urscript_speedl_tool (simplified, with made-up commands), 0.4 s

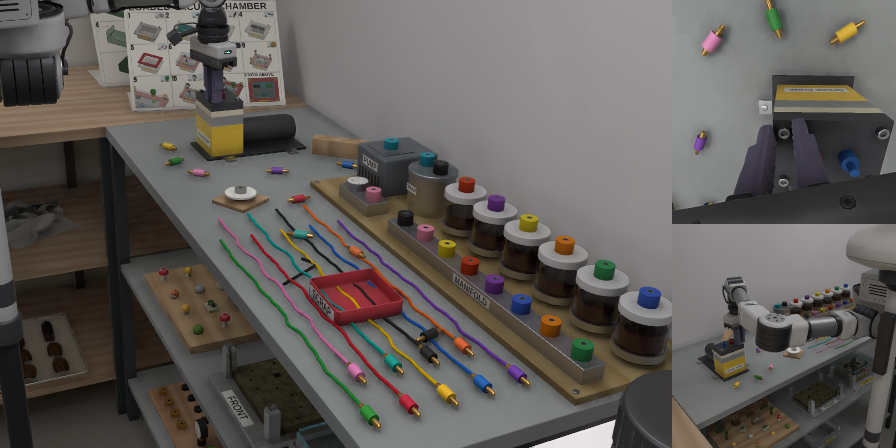R -239 538 1827, 0 100 0, -65 0 76, 16. Base. Camera 680, 2 41 91, 100 -5 0

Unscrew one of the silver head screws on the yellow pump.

speedl(in_tool([0.000, 0.000, 0.003, 0.00, 0.00, 0.00]), a=5)
rq_move(255)
set_base([0.000, 0.000, 0.000])
